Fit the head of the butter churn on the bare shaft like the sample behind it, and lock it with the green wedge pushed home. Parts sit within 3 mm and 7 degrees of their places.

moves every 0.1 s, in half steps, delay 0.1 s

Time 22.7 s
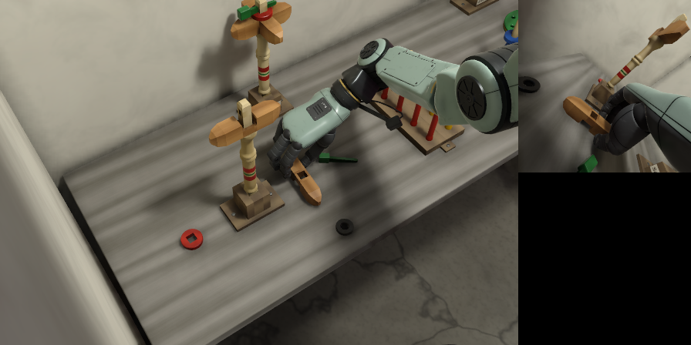C554 R509725422472596497416474452028t520533649i531580650m509580650r487548579e571628377

Rt500502499i499498499m499499499
Rt501509497i499496498m499497498r500500498
Rt502517495i499493497m499494497r500500496
Rt502518494i499491497m500493497
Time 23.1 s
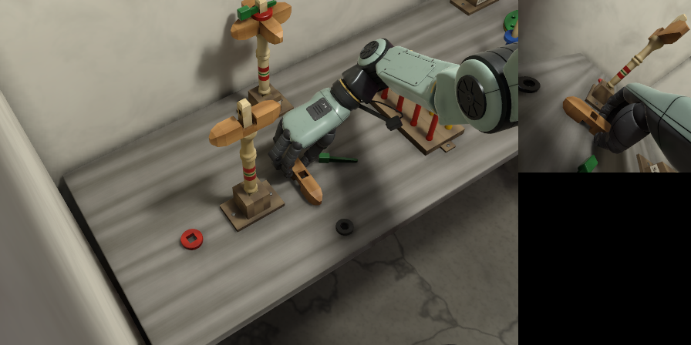C554 R509725422472596497416474453024t519534649i531577650m508577649r487548579e571628377

Rm500492498r500500496
Rt501517495i499491498r500500497
Rr500500497
Rr500501497
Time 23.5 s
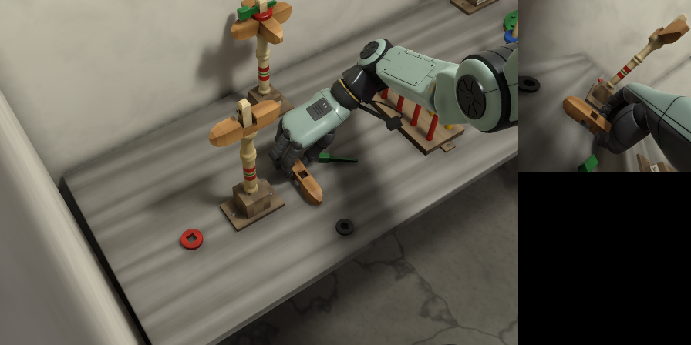C554 R509725422472596497416474453022t520536648i531576650m508577650r487548574e571628377

R500496500
R501478502t502517495m499493497r500501497
R502458503
R506438508r500501497
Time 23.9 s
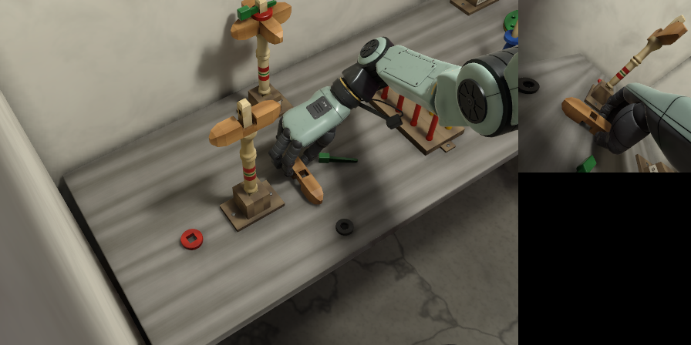C554 R509723422472596497416474453022t519536648i531576650m508577650r487549571e572629375

R510424510
R510414515501500502500
R511404519i498491497r500501499
R510394522499500503500
